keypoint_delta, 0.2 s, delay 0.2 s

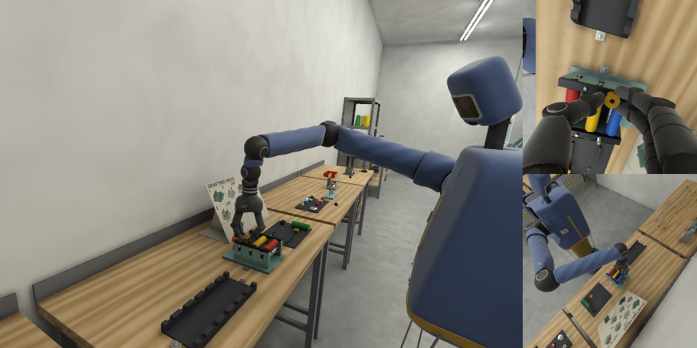R -30 473 983, -1 100 0, -95 -1 30, 15, tips 0 -19 176, 15 18 178, -15 19 178. Base. Camera 1455, 1 21 98, 100 -5 0

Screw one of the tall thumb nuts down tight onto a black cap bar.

R501500501507500508494500493t500496500i500503500m500503500 B500500500
